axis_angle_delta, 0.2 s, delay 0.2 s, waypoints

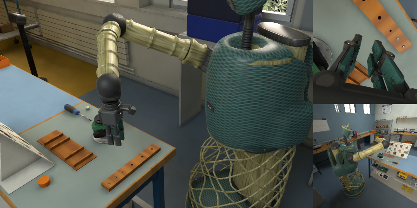R 660 83 122, 0 -1 -100, 54 84 -1, 24. Base. Camera 791 950 805, -28 -80 -53, -94 35 -3

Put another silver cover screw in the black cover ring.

position: 1.6 8.6 -3.5; rotation: 0.80 -0.47 -0.37 0.5
base: 0.0 0.0 0.0
